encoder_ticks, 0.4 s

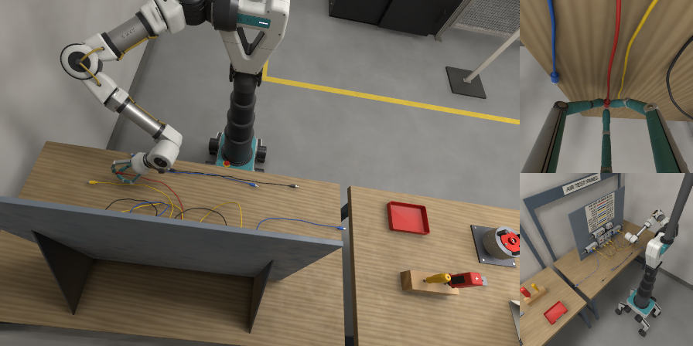R joints 74 52 -123 113 45 -100 103, 439 -449 850, 2 -73 -68, 90 -29 33, 12, tips 0 -11 199, 8 8 198, -13 8 199. Torso joints 456. Base. Camera 911 23 1964, -45 7 -89, -10 99 13
2893,2637,654,3335,2566,906,3222,12,0,-11,199,8,8,198,-13,8,199,456,0,0,2048

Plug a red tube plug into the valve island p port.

2960,2601,706,3460,2678,771,3302,0,0,-2,197,1,-5,194,-14,8,199,456,0,0,2048
